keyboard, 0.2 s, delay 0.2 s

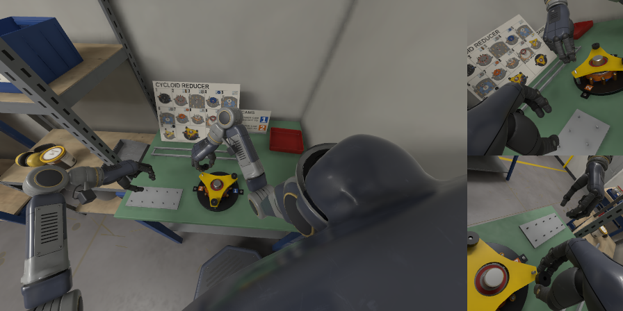R -111 531 346, 1 100 0, -94 1 -34, 16, tips 15 31 124, 24 62 125, 6 63 125, -10 43 56, -22 42 51. L -320 514 264, 26 97 2, -54 16 -83, 36, tips 15 -21 124, 24 -72 125, 6 -73 125, -10 -41 66, -22 -38 59. Base. Head -36 53. Camera 644, 0 80 60, 100 0 0

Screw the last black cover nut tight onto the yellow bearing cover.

R> a3 f6 s1 x15 L> x1
